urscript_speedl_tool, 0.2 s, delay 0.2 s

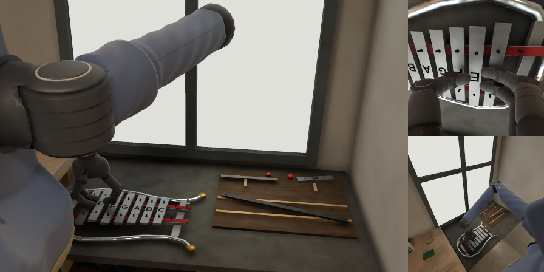R -308 781 1213, 13 99 8, -99 12 11, 17, tips 0 -22 159, 15 18 160, -15 18 161. Base. Camera 827, 1 41 91, 100 -2 0

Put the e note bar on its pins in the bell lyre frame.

speedl(in_tool([-0.003, -0.004, -0.032, -0.01, -0.03, 0.05]), a=5)
rq_move(251)
set_thumb([0.000, 0.000, 0.000])
set_index([0.000, 0.000, 0.000])
set_middle([0.000, 0.000, 0.000])
set_base([0.000, 0.000, 0.00])
